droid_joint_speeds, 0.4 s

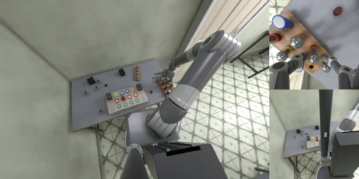R joints 51 49 23 106 -38 37 -75, 515 -268 901, 2 4 -100, 57 82 5, 37, tips 0 -31 176, 30 124 157, 0 28 178, -30 124 157. Torso joints 876. Camera 5 146 1727, 48 -8 -87, -16 -99 0

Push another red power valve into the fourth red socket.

[-0.01, 0.02, -0.01, -0.01, 0.00, -0.01, 0.01, 0.91, 0.000, 0.008, -0.002, 0.000, 0.000, 0.000, 0.000, -0.012, 0.000, 0.000, 0.000, 0.000, 0.000]
